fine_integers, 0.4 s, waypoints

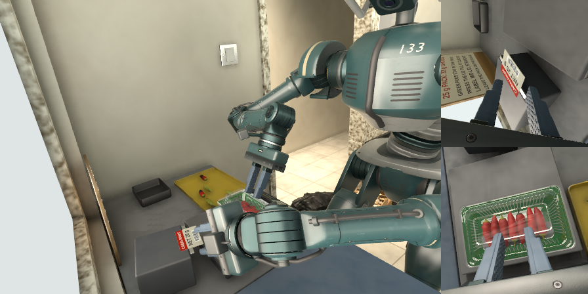R 429 -135 103, 51 0 -86, -1 -100 0, 26. L 622 -55 102, 20 -85 -49, 11 52 -85, 32. Base. Camera 780 341 438, -47 -82 -32, -84 52 -12
42872,-13548,10294,-30297,218,-8276,2630,62181,-5456,10231,-28,25350,-14378,3172,0,0,0

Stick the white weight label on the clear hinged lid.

42872,-13548,9294,-30353,200,-8114,2616,61976,-7682,9431,-200,25306,-14312,3172,68,-2,-3
